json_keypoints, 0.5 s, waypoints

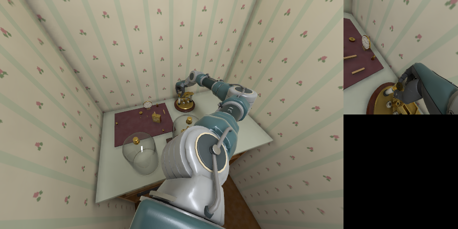R 226 -765 136, 6 -2 -100, 86 -51 6, 11, tips 15 28 125, 16 65 126, 6 44 74, -10 40 66, -21 40 59. Base. Head -73 49. Camera 73 -82 697, 20 -63 -75, -95 -30 0
{"arm": {"points": [218.9, -762.7, 255.8, 212.7, -756.8, 135.1, 239.4, -772.8, 137.0], "thumb": [15.4, 28.2, 124.8], "index": [15.6, 65.1, 125.6], "middle": [6.1, 43.6, 74.2], "ring": [-9.7, 40.5, 65.8], "little": [-21.0, 39.5, 59.4]}, "base": [0.0, 0.0, 0.000], "head": [-1.266, 0.850]}

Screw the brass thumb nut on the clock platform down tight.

{"arm": {"points": [219.0, -762.8, 255.9, 217.6, -759.8, 135.5, 234.7, -770.0, 136.7], "thumb": [18.6, 61.5, 111.3], "index": [20.9, 33.7, 112.4], "middle": [6.2, 43.7, 69.9], "ring": [-9.7, 40.5, 62.8], "little": [-21.1, 39.5, 56.0]}}
